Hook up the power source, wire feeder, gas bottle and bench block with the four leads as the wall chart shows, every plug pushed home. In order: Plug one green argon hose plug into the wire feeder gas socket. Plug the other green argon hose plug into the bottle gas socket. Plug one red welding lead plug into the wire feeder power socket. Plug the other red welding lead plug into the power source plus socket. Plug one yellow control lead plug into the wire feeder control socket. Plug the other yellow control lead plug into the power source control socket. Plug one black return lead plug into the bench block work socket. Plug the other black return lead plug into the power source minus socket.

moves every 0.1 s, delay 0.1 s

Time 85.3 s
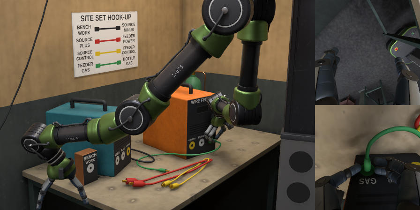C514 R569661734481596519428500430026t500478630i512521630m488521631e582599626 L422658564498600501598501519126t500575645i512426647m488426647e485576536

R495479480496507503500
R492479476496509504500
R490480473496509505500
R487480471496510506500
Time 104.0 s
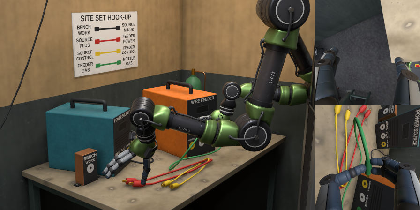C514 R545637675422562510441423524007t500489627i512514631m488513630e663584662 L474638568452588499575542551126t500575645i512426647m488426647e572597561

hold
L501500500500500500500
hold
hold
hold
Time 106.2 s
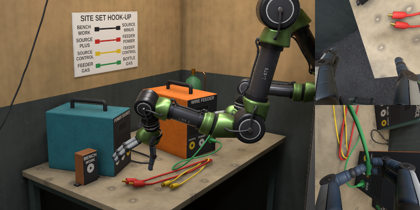C514 R571637708425562524446423532007t500489627i512514631m488513630e684583671 L481638616453588508584541536126t500575645i512426647m488426647e576598590

B482445430
B483448434
B485454441
Ri500489494 B488462451
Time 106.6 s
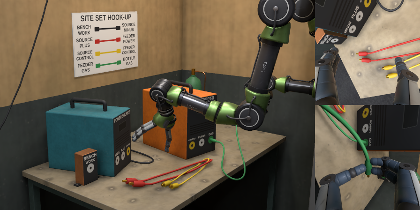C514 R604637736431562538453422542007t500489627i512514631m488513631e708583678 L498638664456588517589541519126t500575645i512426647m488426647e585597619

B491472464
Rt500513492i500488493m500487493 B495484480
Rt500515490i500486492m500485492
Rt500516489i500485491m500485491
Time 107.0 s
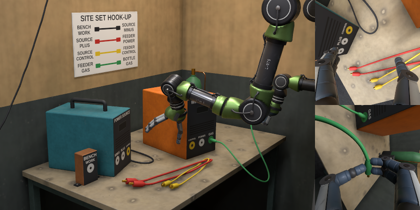C514 R617637744434562543457422546007t500489627i512513631m488513631e717583680 L506638680457588520590542512126t500575645i512426647m488426647e590597629

Rt500515490i500486492
Rt500513492i500487493m500487493
Rt500511494i500489494m500488494
Rm500489494
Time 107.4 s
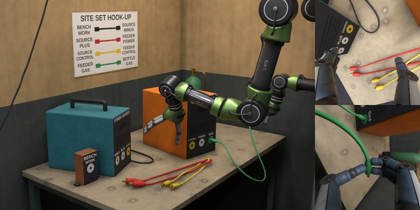C514 R615637743434562543456422545007t500489627i512514631m488513631e716583679 L505639679457588520590541513126t500575645i512426647m488426647e590597629

hold
hold
hold
Rm500488493
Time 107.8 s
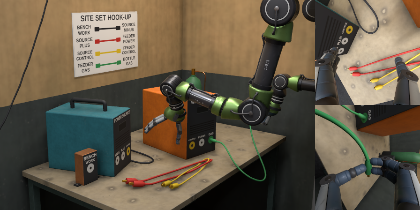C514 R616637744434562543456422545007t500489627i512513631m488513631e716583679 L505638679457588520590541513126t500575645i512426647m488426647e590597629

hold
hold
hold
Rt500512493
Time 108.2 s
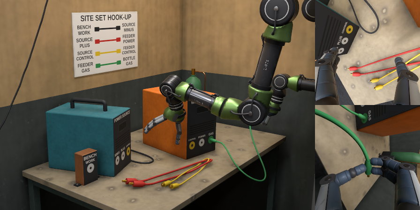C514 R616637744434562543456422545007t500489627i512513631m488513631e716583679 L505638679457588520590541513126t500575645i512426647m488426647e590597629

Rt500511494
hold
hold
Rt500511493
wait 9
Rt500513492i500488493m500487493
Rt500512493m500488493
hold
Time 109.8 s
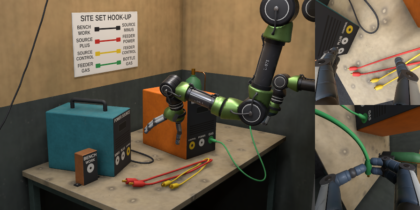C514 R616637743434562543456422545007t500489627i512513631m488513631e716583679 L505638679457588520590541513126t500575645i512426647m488426647e590597629

hold
R499500503501499499500
R497500508503497498500
R493501515506494496500
R490501521509491495500
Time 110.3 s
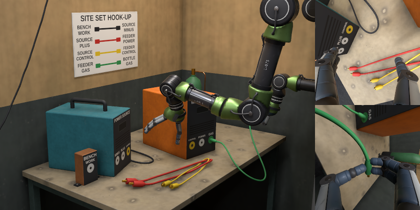C514 R615637746434562542453422542007t500489627i512513631m488513631e714584680 L505638679457588520590541513126t500575645i512426647m488426647e590597629

R487501526510489494500
R486500529511488493500t500513491i500487492m500486492
R485500530511488492500t500515490i500486492m500485491
R486500530511488491500t500516489i500485491m500484491
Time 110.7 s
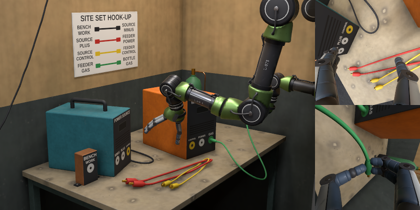C514 R610637755433562541443422525007t500489626i512513631m488513631e705589683 L505638679457588520590541513126t500575645i512426647m488426647e590597629

R486500530510487491500
R487500530510487491500
R487500530509487491500
R487501530509488490500
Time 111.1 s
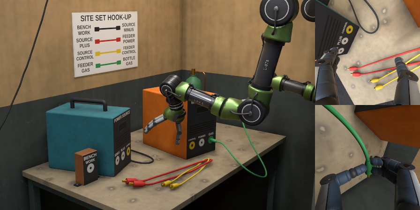C514 R605638765434565538432427507006t500490626i512514631m488513631e696594689 L505638679457588520590541513126t500575645i512426647m488426647e590597629

R488502529509488490500
R488504529508488489500
R489505529507488489500
R489506529507488489500
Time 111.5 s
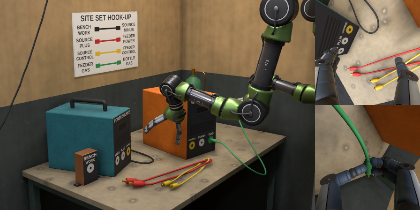C514 R601639775437569535424436490006t500490626i512514631m488513631e687597696 L505638679457588520590541513126t500575645i512426647m488426647e590597629

R490508528506488489500
R491509527506488489500
R491510526505488488500
R491511525504487488500
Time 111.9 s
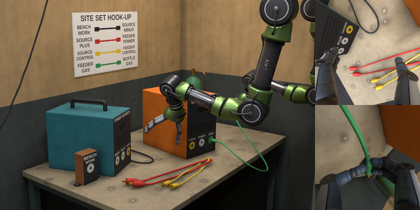C514 R598643784441575531419447474006t500490626i512514631m488513631e679599703 L505638679457588520590541513126t500575645i512426647m488426647e590597629

R492512524504487488500
R493513524504487488500
R494514523504487487500
R494514522503486487500t500513492i500486492m500486492
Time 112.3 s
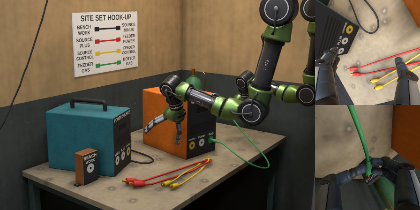C514 R595647793448582525418460460006t500490626i512514631m488513631e671599710 L505638679457588520590541513126t500575645i512426647m488426647e590598629

R495514520503486487500t500515490i500485491m500484490
R495514519503485487500
R497514518503485487500t500514491m500485491
R497513518502485487500t500511494i500488493m500488493
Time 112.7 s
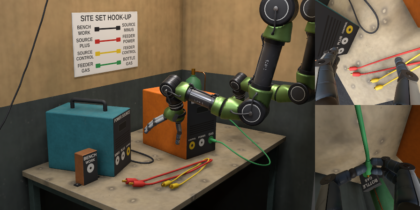C514 R593653799457588520421474445006t500490626i512514631m488513631e664598717 L505638679457588520590541513126t500575645i512426647m488426647e590598629

R498512518502485487500t500510495i500489494
R498512518502485486500
R498512518502486486500
R497512518501486487500
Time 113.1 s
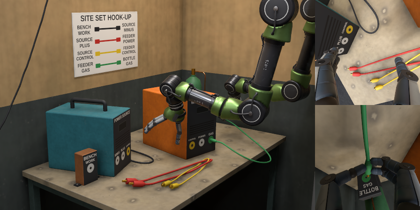C514 R593657805468594515429487431007t500489627i512514631m488513631e658597723 L505638679457588520590541513126t500575645i512426647m488426647e590598629

R496512518501486488500
R495512518501486488500
R494511517501488489500
R492509516501491491500t500512493i500488493
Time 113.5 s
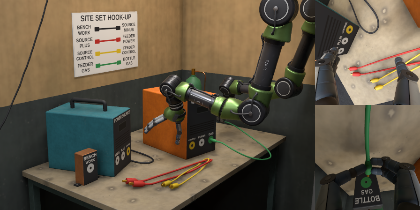C514 R591662812480597511439497421007t500489627i512514631m488513631e652594730 L505638679457588520590541513126t500575645i512426647m488426647e590598629

R491507514500494494500t500511493
R491505511500496497500t500511494
R494503506
hold
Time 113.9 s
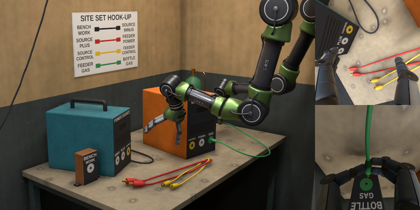C514 R588664816485598510444500417007t500490627i512514631m488513631e647592735 L505638679457588520590541513126t500575645i512426647m488426647e590598629

hold
R500499500
hold
hold
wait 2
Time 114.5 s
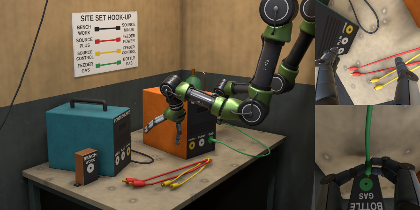C514 R588664816484598510444500417007t500490627i512514631m488513631e646591735 L505638679457588520590541513126t500575645i512426647m488426647e590598629

hold
R497499505
R493499510501501500500
R490499513
R490499512
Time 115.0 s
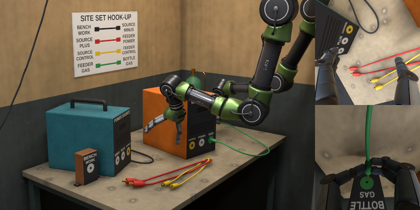C514 R586664819484598511443500418007t500490627i512514631m488513631e644590738 L505638679457588520590541513126t500575645i512426647m488426647e590598629

R493499508500501500500
hold
hold
hold
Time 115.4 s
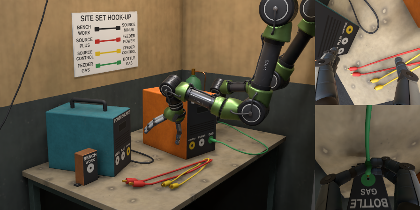C514 R584664821485598511443500418007t500490627i512514631m488513631e642588740 L505638679457588520590541513126t500575645i512426647m488426647e590598629

hold
hold
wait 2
R498499502500499500500
R495499505501498501500
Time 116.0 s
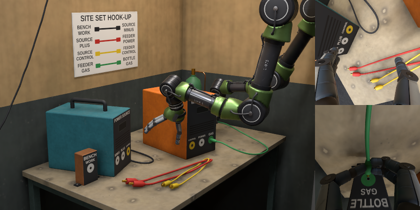C514 R584664821485598511443500418007t500490627i512514631m488513631e641588740 L505638679457588520590541513126t500575645i512426647m488426647e590598629

R493498507
R492499507
R492499506500500500500
R492499506
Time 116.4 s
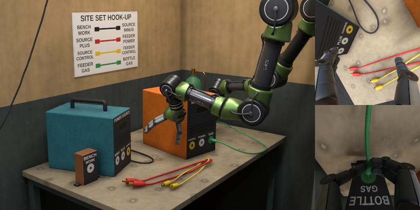C514 R582665823484598511444500417007t500490627i512514631m488513631e639586743 L505638679457588520590541513126t500575645i512426647m488426647e590598629

Rt500512492i500487492m500487492
R495498504t500514491i500486491m500485491
Rt500515489i500484490m500484490
Rt500515490
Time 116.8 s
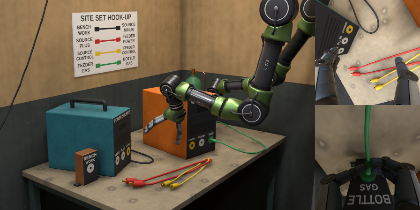C514 R580664824484598511444500417006t500490626i512514631m488513631e638585744 L505638679457588520590541513126t500575645i512426647m488426647e590598629

hold
hold
R496498503
R494498505
R492498507
